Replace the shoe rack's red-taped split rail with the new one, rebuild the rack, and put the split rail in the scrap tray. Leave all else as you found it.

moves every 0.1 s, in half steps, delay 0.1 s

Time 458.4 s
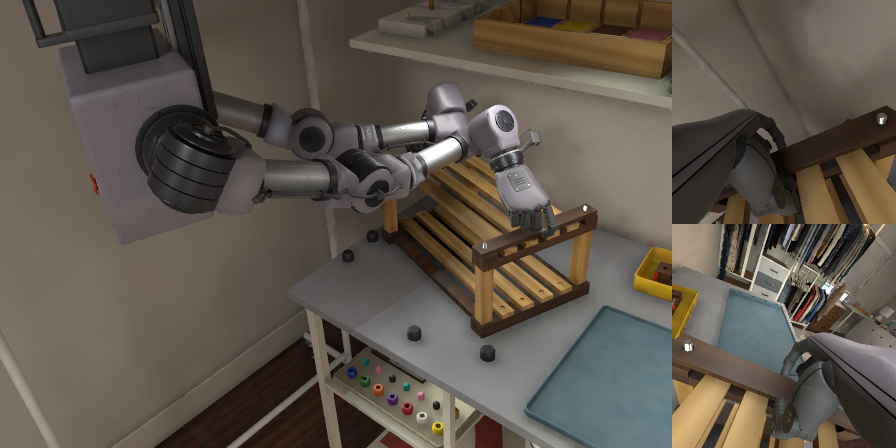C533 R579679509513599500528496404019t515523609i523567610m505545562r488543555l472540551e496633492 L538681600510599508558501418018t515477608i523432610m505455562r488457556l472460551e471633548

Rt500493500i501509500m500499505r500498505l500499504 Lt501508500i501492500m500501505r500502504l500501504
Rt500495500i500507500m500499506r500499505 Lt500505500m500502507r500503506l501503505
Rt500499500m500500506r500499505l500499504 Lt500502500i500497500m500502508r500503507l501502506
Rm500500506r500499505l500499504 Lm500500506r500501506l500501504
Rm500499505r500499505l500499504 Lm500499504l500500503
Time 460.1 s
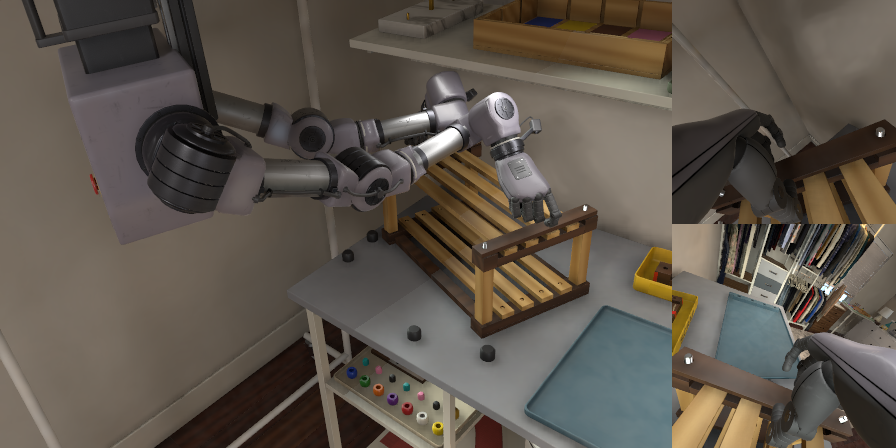C533 R579672509513599500528496404028t515517609i524576610m505543574r489540566l473538559e496632493 L538674600510599508558501418028t516483608i524424610m505457574r489460566l473462559e471633547

R500492500
L500498500
hold
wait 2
Lt500500502i500499502m500500501
Lt500504508i500493509m500499511
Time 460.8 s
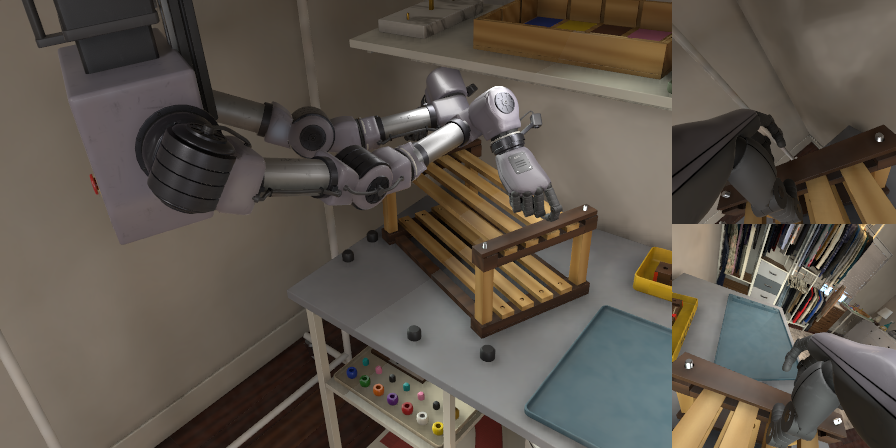C533 R579670509513599500528496404028t515517609i524576610m505543574r489540566l473538559e496631493 L538672600510599508558501418028t516483608i524424610m505457574r489460566l473462559e472632547

Lt500513515i501482515m500488533
Lt500524513i502476512m500459547
Lt500524506i502481505m500445537
Lm500452517
Li500496499m500472502
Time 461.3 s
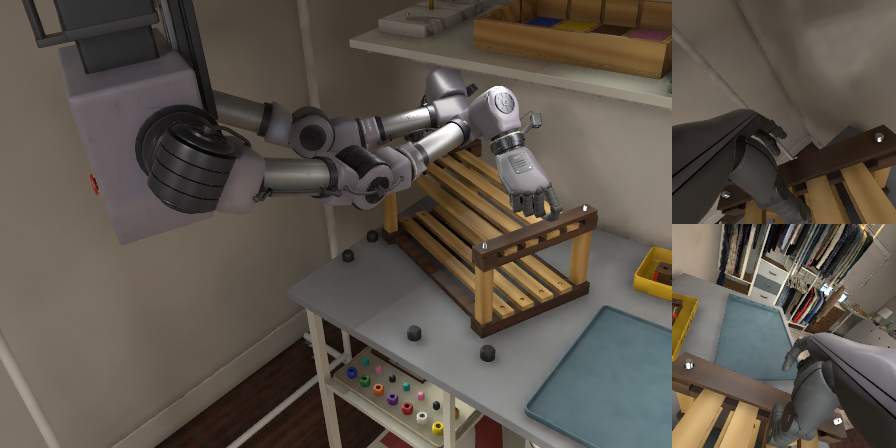C533 R579670509513599500528496404028t515517609i524576610m505543574r489540566l473538559e496631493 L538672600510599508558501418089t515508624i526397625m505412625r489460566l473462559e472632547

hold
hold
hold
Rt500500501i500501502m500500501
Rt500495508i500508510m500501514
Rt500485514i501519515m500514535
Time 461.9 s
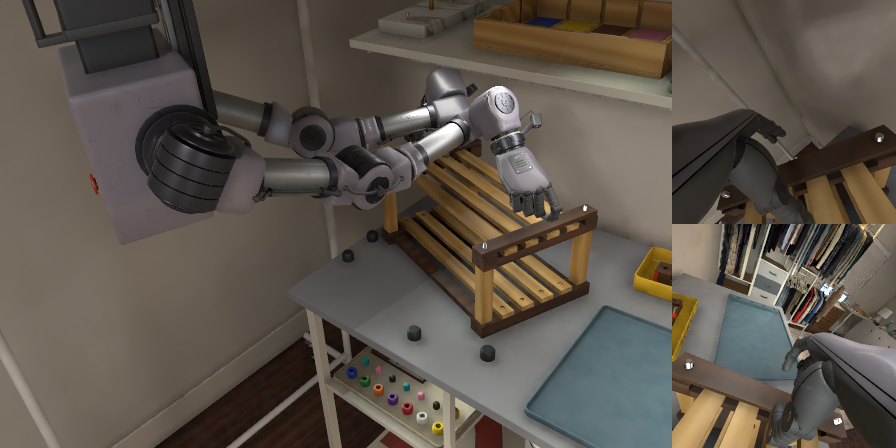C533 R579670509513599500528496404028t515517609i524577611m505543575r489540566l473538559e496631493 L538672600510599508558501418096t515512623i526395624m505394625r489460566l473462559e472632547

Rt500475513i502525511m500545547
Rt500478507i502520504m500554535
Rm500543515
Rt500494499m500525502
Rm500512500
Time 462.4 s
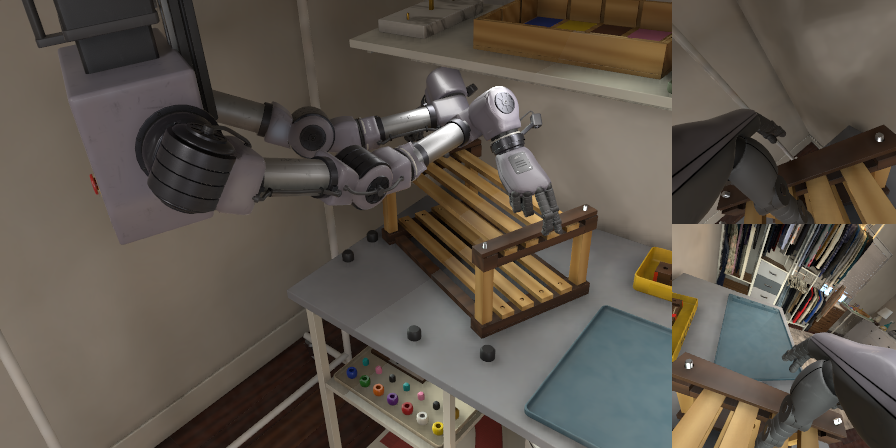C533 R579670509513599500528496404096t515490624i526605625m505598626r489540566l473538559e496631493 L538672600510599508558501418096t515512623i526395624m505394625r489460566l473462559e472632547

hold
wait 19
Rt500503501i500499500 L498500500t500498501m500501500
R499504496501500496500t500509502i500496501m500496500 L487500493498504501500t500491502i500503501m500504500
R497508493501500494500t500512501i499494500m500493500 L477502486497510505500t500487501i499507501m500508500
R496510491501500494500t500513501i499494499m500490500 L466506478496514509500t500486501i499510501m500510500
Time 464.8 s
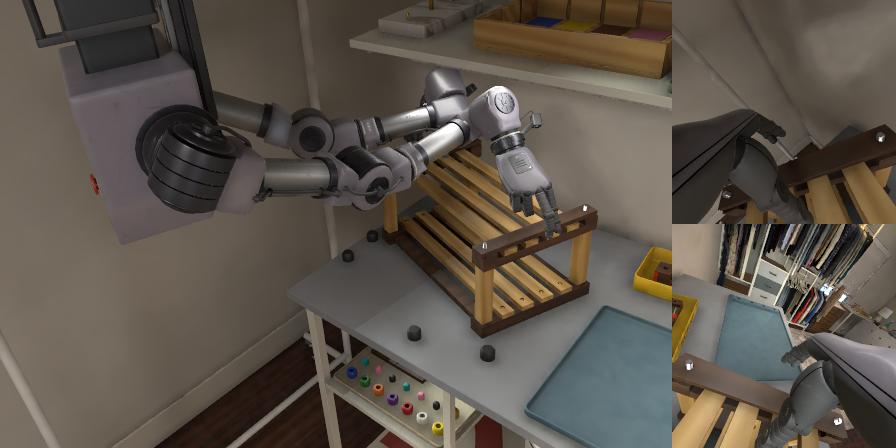C533 R580670509514599500528496404096t515491624i525599626m505606625r489540566l473538559e496632493 L537672600509599507557501418096t515510624i526395625m505395625r489460566l473462559e471634546

R497506493t500511500i499494499m500489500 L463506473494516509500t500489500i499510500m500511500
R499504496500500498500t500510500i499493499m500489500 L472504479494512507500t500490500i499510500m500511500
R500500498500500498500t500510500i499492500m500489500 L484502490499506504500t500490500i499510500m500511501
Rt500511500i499490500m500489500 Lt500489500i499511500m500511500
Rt500510500i499490500m500489500 Lt500490500i499510500m500511500
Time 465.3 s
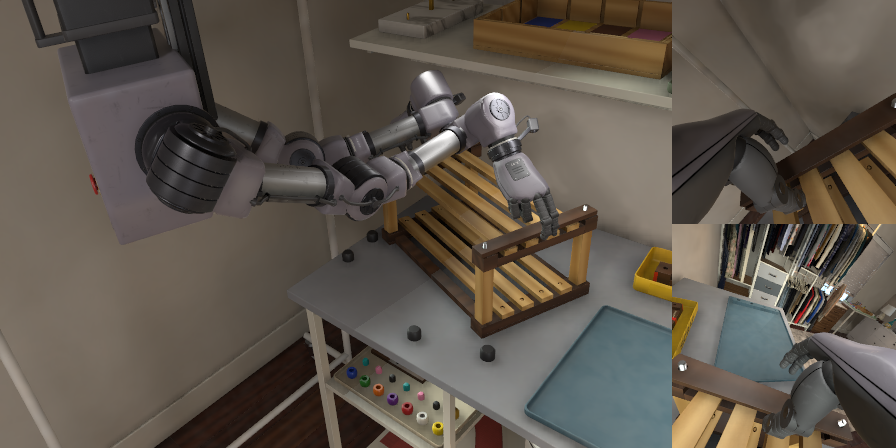C533 R579671507517599501527496404065t515509625i524588625m505589625r489540566l473538559e494636492 L529673595504600503548501412064t515490625i524412626m505412625r489460566l473462559e466643541

R498502500t500507500i499489500m500489500 Lt500498500i499510500m500511500
Rt500502500i500495500m500495500 Lt500498500i500504500m500505500
Rt500502500i500495500m500495500 Lt500498500i500505500m500504500
Rt500503499m500498499 Lt500496499i500503499m500501499 B496500500
Rt500499500i500498500m500499500 Lt500499500m500501500 B484501500
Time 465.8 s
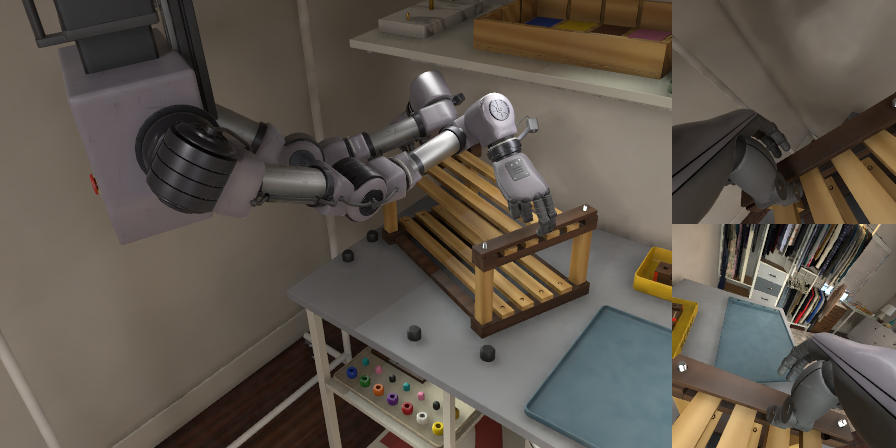C533 R579672507517599501527496404043t515518625i523576626m505576626r489540566l473538559e493637492 L529673595504600503547501412043t515482625i523424626m505425625r489460566l473462559e465643541

Rt500501500m500499500 L498502500t500499500i500501500 B468502499
Rt500499500 B456502499
Rt500501500 B452502499
B457503500
B469502500
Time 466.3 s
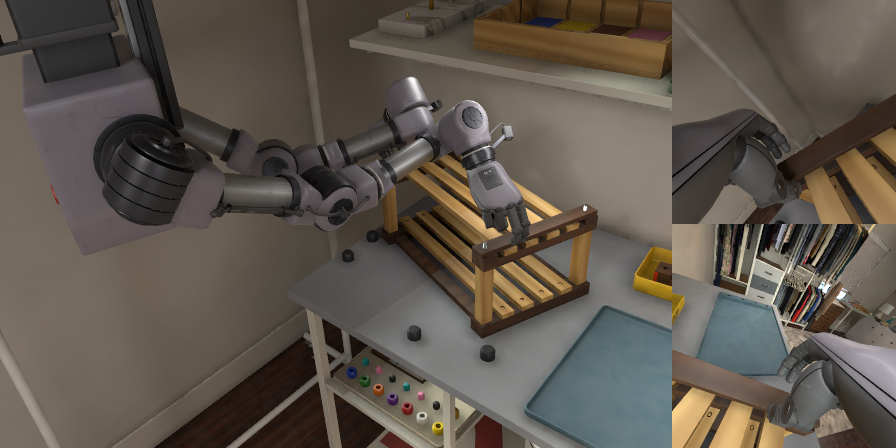C533 R563672500517599501527496404039t515520624i523574626m505574625r489540566l473538559e478637485 L513673588504600503547501412039t515480625i523426626m505426625r489460566l473462559e450643535

B487501500
R508494502
hold
hold
hold
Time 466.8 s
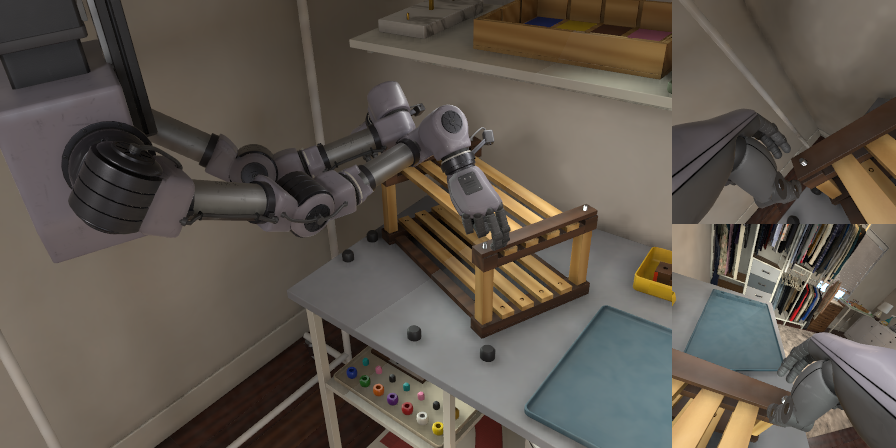C533 R556671498517598501527496404039t515520624i523574626m505574625r489540566l473538559e470636483 L506673585504600503547501412039t515480625i523426626m505426625r489460566l473462559e442643532

hold
hold
R496490493500494502500 L488502506500504500500
R490478481499488504500 L476504515500510500500
R483460469499478506500 L457508525500518500500
